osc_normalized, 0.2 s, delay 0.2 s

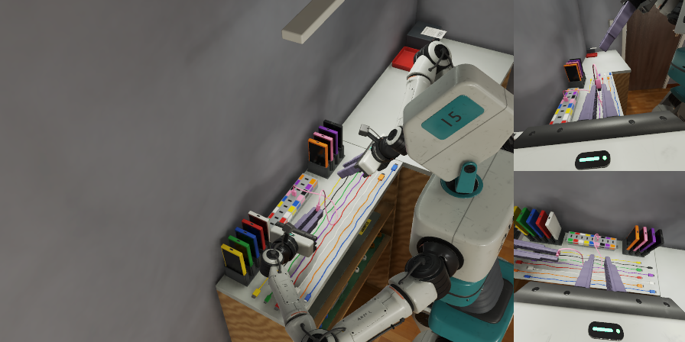R 415 -38 253, 65 -1 -76, -1 -100 0, 25. L 439 98 179, 2 -97 -24, -100 -3 3, 11. Base. Camera -139 1036 1544, 44 -53 -72, -83 -55 -11

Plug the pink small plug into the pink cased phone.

[-0.022, 0.262, -0.015, 0.000, 0.000, 0.000, 0.61, -0.013, -0.005, 0.012, -0.089, -0.013, -0.015, 1.00, 0.000, 0.000, 0.000]
